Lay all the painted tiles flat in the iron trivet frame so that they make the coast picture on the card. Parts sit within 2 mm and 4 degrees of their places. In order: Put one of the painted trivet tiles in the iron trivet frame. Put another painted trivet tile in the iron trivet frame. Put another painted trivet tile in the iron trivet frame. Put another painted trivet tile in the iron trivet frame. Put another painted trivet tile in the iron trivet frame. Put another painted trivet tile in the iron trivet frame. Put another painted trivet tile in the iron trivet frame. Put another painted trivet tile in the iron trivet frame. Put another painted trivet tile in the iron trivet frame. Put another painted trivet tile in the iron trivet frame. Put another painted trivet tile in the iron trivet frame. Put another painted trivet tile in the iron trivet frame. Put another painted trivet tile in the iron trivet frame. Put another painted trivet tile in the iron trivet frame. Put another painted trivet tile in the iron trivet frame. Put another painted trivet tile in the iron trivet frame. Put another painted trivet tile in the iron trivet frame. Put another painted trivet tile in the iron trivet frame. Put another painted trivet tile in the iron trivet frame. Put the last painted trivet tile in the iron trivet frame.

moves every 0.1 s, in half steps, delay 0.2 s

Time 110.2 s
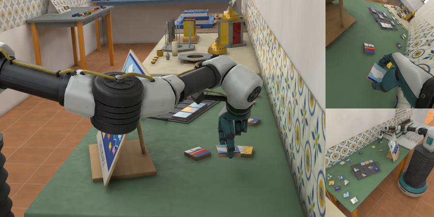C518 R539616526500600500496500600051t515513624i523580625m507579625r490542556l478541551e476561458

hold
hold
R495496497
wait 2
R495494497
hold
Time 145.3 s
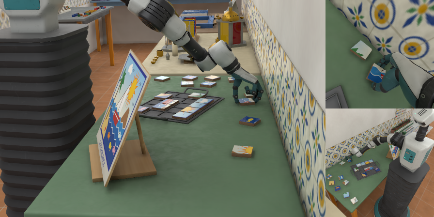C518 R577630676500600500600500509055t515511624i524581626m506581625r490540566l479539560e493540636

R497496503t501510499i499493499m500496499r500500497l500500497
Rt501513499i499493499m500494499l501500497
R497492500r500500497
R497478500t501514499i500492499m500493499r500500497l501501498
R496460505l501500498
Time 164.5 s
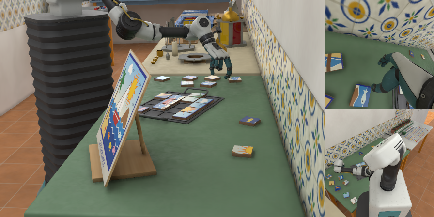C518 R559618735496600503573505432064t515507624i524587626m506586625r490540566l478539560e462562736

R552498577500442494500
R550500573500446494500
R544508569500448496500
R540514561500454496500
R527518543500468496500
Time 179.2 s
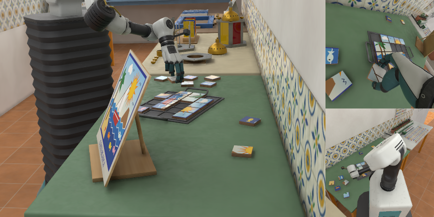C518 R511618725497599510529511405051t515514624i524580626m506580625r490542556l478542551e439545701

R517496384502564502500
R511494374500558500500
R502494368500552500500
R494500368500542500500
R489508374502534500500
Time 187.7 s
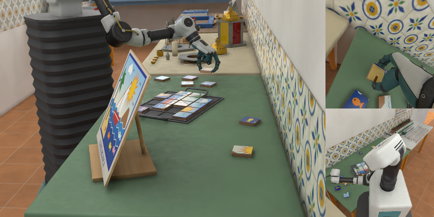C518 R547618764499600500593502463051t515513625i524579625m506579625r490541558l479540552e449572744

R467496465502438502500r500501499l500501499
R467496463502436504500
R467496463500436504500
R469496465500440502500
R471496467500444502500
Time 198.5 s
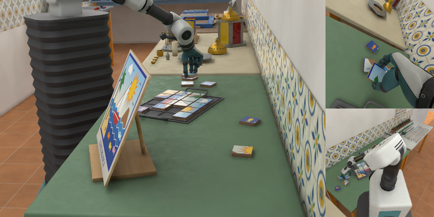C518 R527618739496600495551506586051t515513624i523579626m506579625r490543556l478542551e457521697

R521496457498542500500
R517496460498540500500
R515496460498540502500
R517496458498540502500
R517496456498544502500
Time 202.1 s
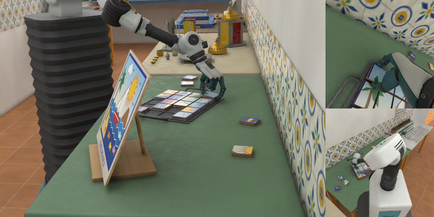C518 R544627689490599508586513451051t515513624i523579626m506579625r490543556l478542551e453543706

Rt500499500i500501500m500501500
Rt500497500i500503500m500503500
Rt500495500i500505500m500505500
Rt500494500i500506500m500506500r500498504l500499501
Rt500497500i500504500m500504500l501498505
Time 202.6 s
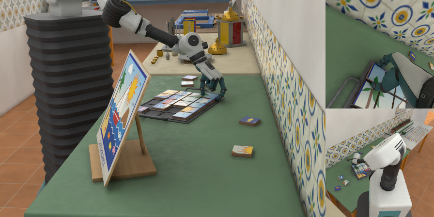C518 R544628689490599508586513451056t515511624i524582626m506582626r490543556l478542551e453544707

Ri500501500r500498507l500499504
R498494504r500500504l500499503
R496478506r500500503l500500502
R496462514r500500502
R491450538498502498500r500500502l501500502
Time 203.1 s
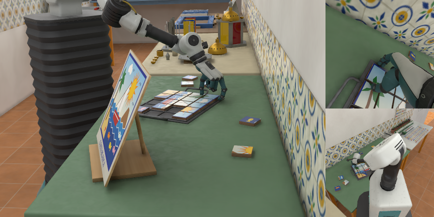C518 R545627689490599508586513451065t515507624i524586626m506587626r490541563l478540556e453544707

R486452568r500500502
R481466601498502498500l500500502
R477482619498504498500r500499501
R475492629498504496500l500500501
R477494629498504496500
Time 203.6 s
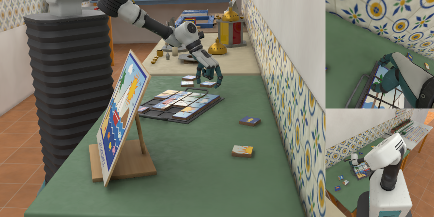C518 R542618704492599506586510449065t515507624i524586626m506587626r490541566l478539559e451533699

R478496633498504496500
R477498631496504496500
R477498631
R477500631496502498500
R478498633496504496500
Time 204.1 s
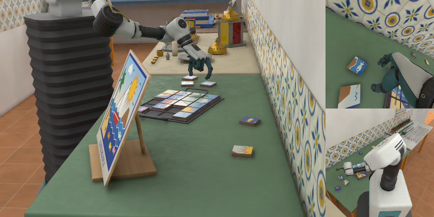C518 R535618736496600504584505446065t515507624i524586626m506587626r490540566l478539559e444553710

R477500629496504496500
R477508627498504496500
R479516621498502498500
R482524589498502498500
R489524550
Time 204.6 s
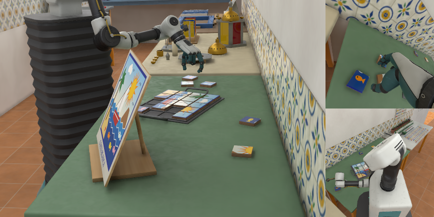C518 R530619768499600501582501443065t515507624i524586626m506587626r490540566l478539559e437576744

R494516516
R500504504500500500500
hold
hold
hold
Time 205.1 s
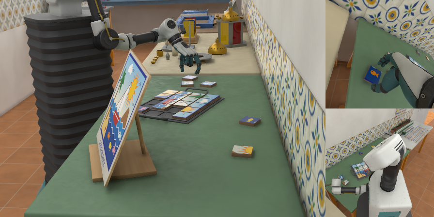C518 R528623777500600500582500443065t515507624i524586626m506587626r490540566l478539559e434579759

hold
hold
R498498500
hold
R500498500
hold
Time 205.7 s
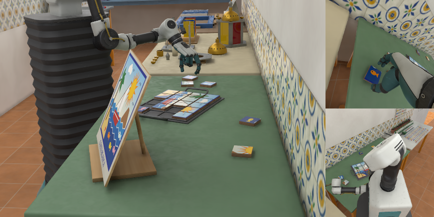C518 R528623777500600500582500443065t515507624i524586626m506587626r490540566l478539559e434579759

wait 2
R498516502
R498534502
R498538500
R498528500
R498514502
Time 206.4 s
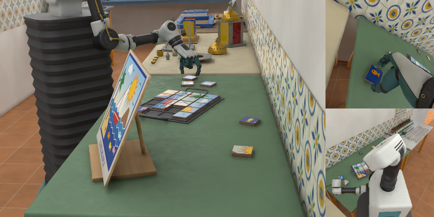C518 R528626777499600500582500443065t515507624i524586626m506587626r490540566l478539559e433579759

hold
hold
Rt500505500i500495500m500494500
R500498500i500491500m500490500
Rt500505500i500496500m500495500
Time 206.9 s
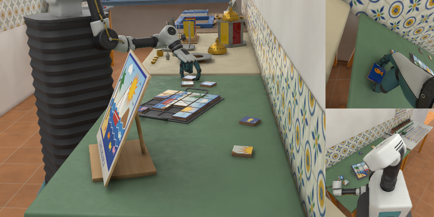C518 R528630777500600500582500443064t515507624i524586626m506587626r490540566l478539559e433580760

Rt500504500i500495500m500495500
Rt500503500i500498500m500499500
Rt500507500i500496499m500496499r500501498l501500499
Rt500512499i499494499m500494498r500500497l501500497
Rt501513499r500500497
R498494502t501514499i499493500m500493499r500500497l500500497
R498484502i500492499r500500497
R500470502r500500497l500501498
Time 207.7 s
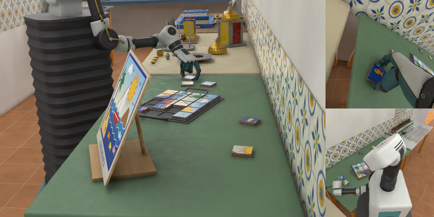C518 R528631777500600500582500443052t515512624i523579625m506579625r490540563l479540557e433580759

R500450502r500500497l501501498
R500440500
R498448500i499494499r500501497l500501498
R498464502
R498480502
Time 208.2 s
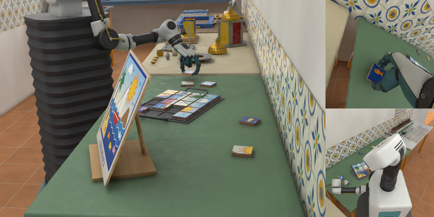C518 R528622777500600500582500443051t515512625i524578625m506578625r490540559l479541553e434579758

Rr499501499l500501499
hold
hold
Rr500502499 B499499501
B496496503
B491492506
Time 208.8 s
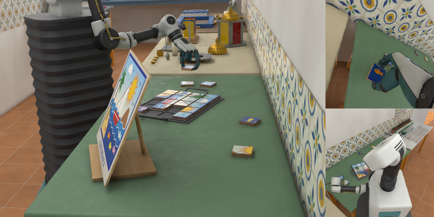C518 R528618777500600500582500443051t515512625i524578625m506579625r490542556l478542551e434579758

B486487509
B481483513
B477478516
B473475518
B470472520
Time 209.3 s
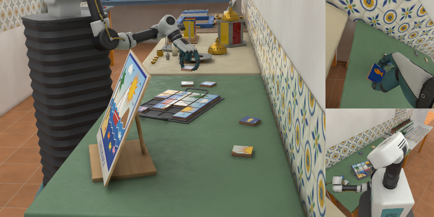C518 R527618774499600500583500445051t515512625i524578625m506579625r490543556l478542551e434579752

B468470522
B466467524
B465466525
B464465526
B464466525
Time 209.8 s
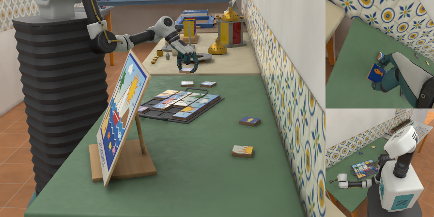C518 R524618763500600500587500451051t515512625i524578625m506579625r490543556l478542551e433579735

B464466524
B467469523
B469471522
B472474520
B475476517
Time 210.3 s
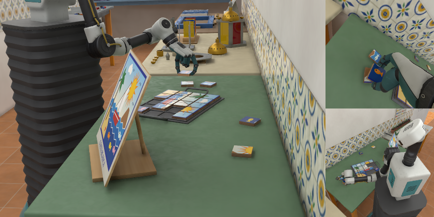C518 R522618750500600500591500459051t515512625i524578625m506579625r490543556l478542551e434579715

B479480514
B483484511
B488489508
B493494505
hold
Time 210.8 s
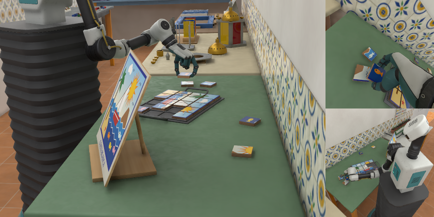C518 R522618741500600500593500464051t515512625i524578625m506579625r490543556l478542551e435579701

hold
hold
hold
hold
hold
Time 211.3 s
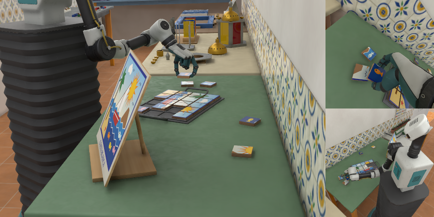C518 R521618741500600500594500465051t515512625i524578625m506579625r490543556l478542551e436579699

hold
hold
hold
R486496482500502498500
R473496459498504498500
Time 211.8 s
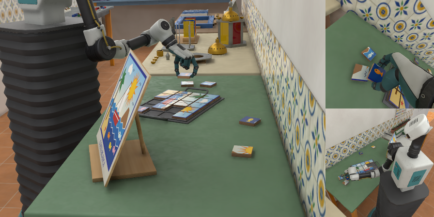C518 R521618741500600500594500465051t515512625i524578625m506579625r490543556l478542551e436579699

R455498430497506495500
R444498415497508495500
R437498408497508495500
R439496408497508493500
R439496408497508493500
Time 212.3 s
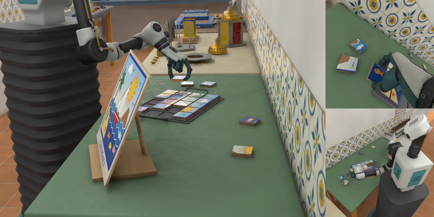C518 R513618726503600499592497461051t515512625i524578625m506579625r490543556l478542551e429579686

R439498408497508495500
R439498408497508495500
R439500408495508495500
R440506412495508495500
R445514420497508495500
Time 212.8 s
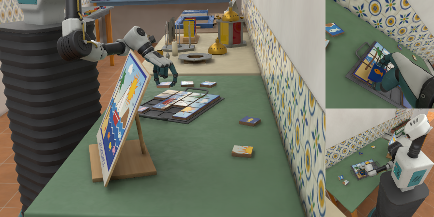C518 R498618702508600496589491454051t515512625i524578625m506579625r490543556l478542551e419568658

R461520440497506497500
R479520466
R492512490
hold
hold
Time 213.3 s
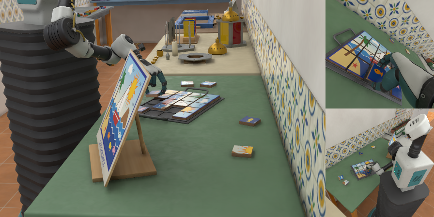C518 R488622686511599494586488451051t515512625i524578625m506579625r490543556l478542551e413554642

hold
hold
hold
R501498504
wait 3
R502510502
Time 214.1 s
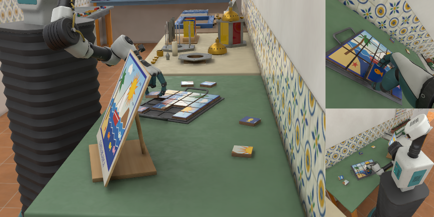C518 R488623686511599493586488451051t515512625i524578625m506579625r490543556l478542551e412555642

R504522501
R502522500
R502514502
R499506504
R500502502t501511499i500495500m500495499
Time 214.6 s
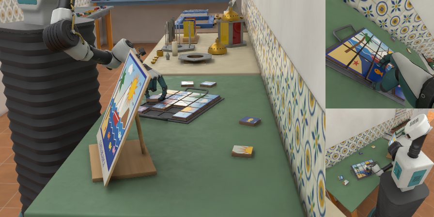C518 R489627686510599493586488451051t515512625i524578625m506579625r490543556l478542551e411556644

R500500502t500504500i500498500m500498500
Rt500499500i500501500m500501500
Rt500497500i500503500m500503500
Rt500495500i500505500m500505500
Rt500495500i500507500m500508500r500498504l501498503
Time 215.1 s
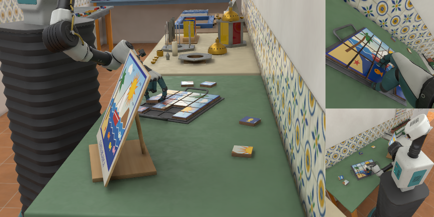C518 R489627686511599493586487451054t515510625i524579625m506580625r490543556l478542551e411557645

Rt500498500i500507500m500508500r500499503l500499503
Ri500503500m500509500r500498506l501498505
R502496502t500501500m500506500r500499504l500499503
R503480507500498502500i500499500r500500504l500500503
R509464512500494502500m500498500r500500502l500500502
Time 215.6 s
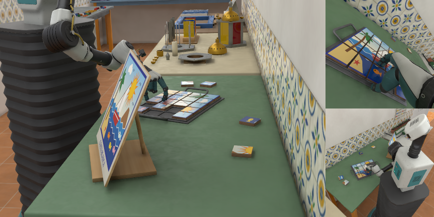C518 R489628686511599493586488451067t515506625i524587625m506589625r490541561l479540556e411557645

R531452534500476502500m500496500r500500502
R555452556502460502500r500500502l500500501
R573466574502448502500r500500502l500500501
R578484582501444504500
R581494584501440504500r500499501
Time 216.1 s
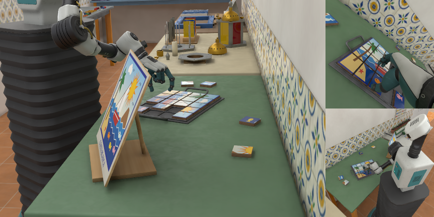C518 R496619693510599496594489468065t515507625i524586625m506587625r490541565l478540558e420553641

R580496582501440504500l501499501
R573496574501446504500
R566496569501450504500
R559496563502456502500
R554498558502460502500
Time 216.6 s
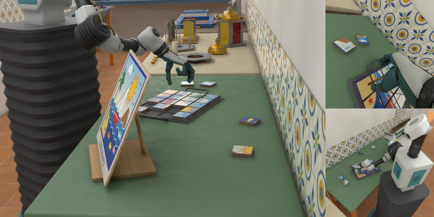C518 R515618713506600500598494517064t515507625i524586625m506587625r490540566l479539560e438555646

R549498552500462502500
R548498550500464502500
R546498550500466502500
R543498547500468502500
R543496545498468502500
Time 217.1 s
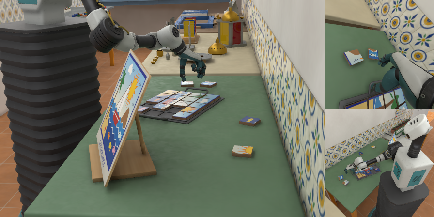C518 R529618727503600502587496549064t515507625i524586625m506587625r490540566l479539560e448559656

R543496545498468502500
R541500544500468502500
R541504544500470502500
R542508542498470500500
R538512542498470500500
